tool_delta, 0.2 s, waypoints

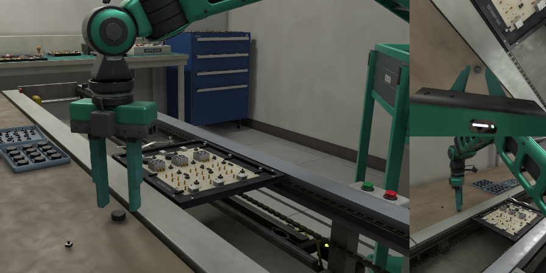R -141 288 628, 0 100 0, 97 0 -26, 46. Camera 322, 0 27 96, 100 -1 0

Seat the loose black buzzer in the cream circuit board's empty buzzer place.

R497500509500500500500
